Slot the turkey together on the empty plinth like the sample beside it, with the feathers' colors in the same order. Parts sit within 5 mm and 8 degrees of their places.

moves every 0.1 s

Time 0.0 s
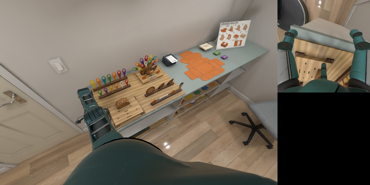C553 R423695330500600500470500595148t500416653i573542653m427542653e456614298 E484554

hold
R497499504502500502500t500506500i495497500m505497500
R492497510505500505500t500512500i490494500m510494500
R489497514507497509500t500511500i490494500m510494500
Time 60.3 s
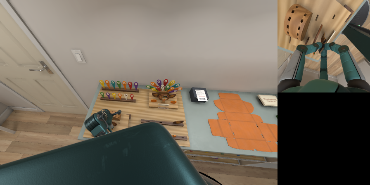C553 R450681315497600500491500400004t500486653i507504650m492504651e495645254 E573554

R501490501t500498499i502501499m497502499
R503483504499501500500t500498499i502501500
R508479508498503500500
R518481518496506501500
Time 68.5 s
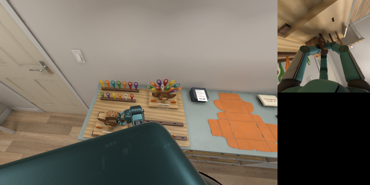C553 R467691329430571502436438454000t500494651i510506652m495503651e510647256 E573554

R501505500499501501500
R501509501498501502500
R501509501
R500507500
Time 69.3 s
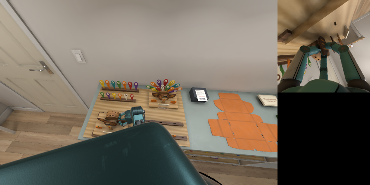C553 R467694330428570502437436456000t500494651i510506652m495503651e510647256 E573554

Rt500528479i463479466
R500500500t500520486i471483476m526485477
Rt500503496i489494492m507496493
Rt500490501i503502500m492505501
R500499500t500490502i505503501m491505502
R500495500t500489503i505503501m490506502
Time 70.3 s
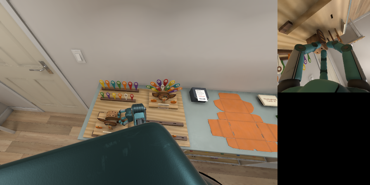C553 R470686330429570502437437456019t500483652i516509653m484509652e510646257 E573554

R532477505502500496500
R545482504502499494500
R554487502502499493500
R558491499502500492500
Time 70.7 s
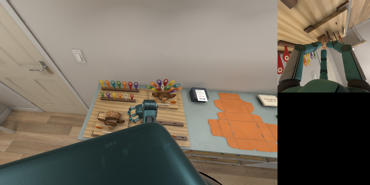C553 R491679332435576504431445453018t500483652i515509653m485509652e514646258 E573554

R558494496502500492500
R558496492501500491500
R557498489500500491500
R556499485500500491500
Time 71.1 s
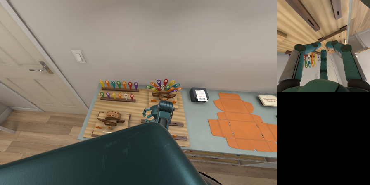C553 R517677329446584506425454452018t500483652i515509653m485509652e519646258 E573554

R556500482499500492500
R555501478498500492500
R552502476498500491500
R550505473497500491500
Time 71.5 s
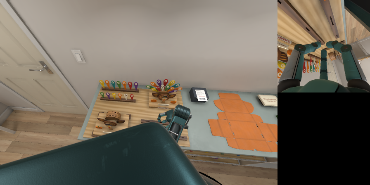C553 R541678319456590504420463453018t500483652i515509653m485509652e523646255 E573554

R548509470497500492500
R541514472497500493500
R531519476497500494500
R518522484497500496500
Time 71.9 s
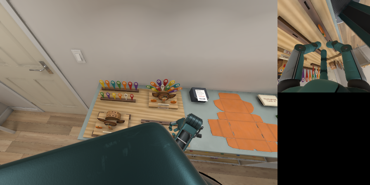C553 R558685308465594500416469455018t500483652i515509653m485509652e525647251 E573554

R508524492
R503523497
R500520500
R500517500
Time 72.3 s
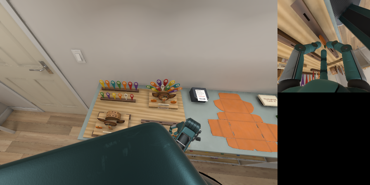C553 R559694306465594499416469455018t500483652i515509653m485509652e524647249 E573554

R500513500
R500507500
hold
hold
hold
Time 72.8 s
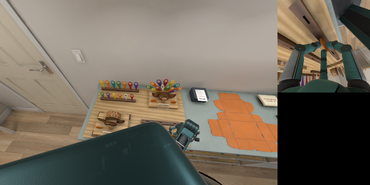C553 R559697306466594499416469455018t500483652i515509653m485509652e524648248 E573554

R500500500t500505500i496497500m504498500
R500501500
Rt500505500i495497500m504498500
Rt500505500i495497500m504497500
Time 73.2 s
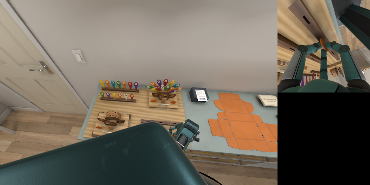C553 R559698306466594499416469455009t500488652i511506653m488507653e524648248 E573554

R500498500t500505500i495497500m504497500
R500495500t500499500i500500499m505497500
R500492500t500499499m506497499
R500489500m506496499
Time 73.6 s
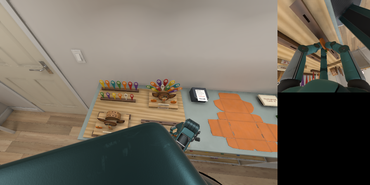C553 R559696306466594499416469455007t500488653i512507653m492505653e524648248 E573554

R500484500t500514493i481489489m515491489
R499482501t500525486i467481476m527484476
R493482505t500532478i459476462m535480462
R484484510499500501500m534480464
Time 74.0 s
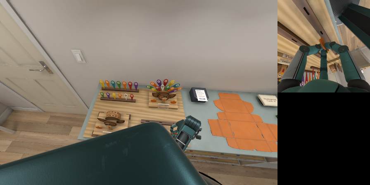C553 R557687308466594499416469455000t500494650i510506652m495503651e524647250 E573554

R472487516499500502500t500528479
R461491521499500502500
R451494523498500502500
R444495523498499502500
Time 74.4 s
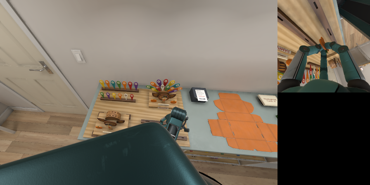C553 R541684315464593497417466456000t500494650i510506652m495503651e522647253 E573554

R440497519
R438498515499500501500
R437499510
R437500507
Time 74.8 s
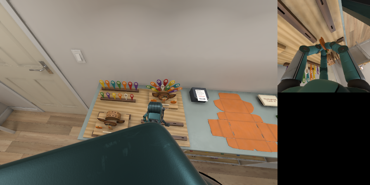C553 R511683322463593495417465456000t500494650i510506652m495503651e515647255 E573554

R437501502500501500500
R437502498500501499500
R441503493501500499500
R447503491502500500500
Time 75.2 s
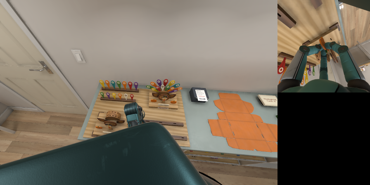C553 R484684320465594497416468456000t500494650i510506652m495503651e509647255 E573554

R456505490502500500500
R466508491502500500500
R478511493
R488511496501500500500
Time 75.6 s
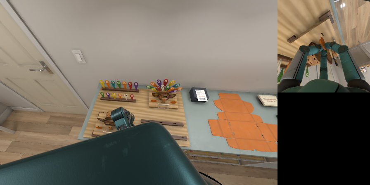C553 R471688316466594499416469455000t500494650i510506652m495503651e505647253 E573554

R496507498
hold
hold
hold
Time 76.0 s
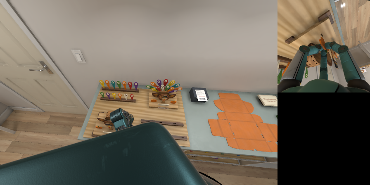C553 R470689316466594500416469455000t500494650i510506652m495503651e505647252 E573554

R500504500498502502500
R500508500497504503500
R500509501498503502500
R500508500
